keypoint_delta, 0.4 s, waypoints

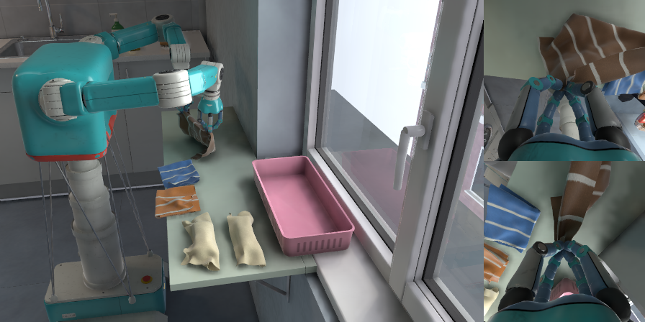R -118 627 1437, -7 99 15, 100 6 6, 1, tips 0 -9 124, 7 0 125, 0 5 120, -8 0 125. L -229 618 1600, 0 100 -6, 91 -2 -42, 1, tips 0 7 122, 13 0 119, 0 -8 123, -9 0 124. Base. Camera 768, 0 47 88, 100 1 0

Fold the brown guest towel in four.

R474457505508501497498499503t500528478i460500462m500472474r539500463 L494461518496498495505499493t500476481i473500480m500537467r538500464 B500500500
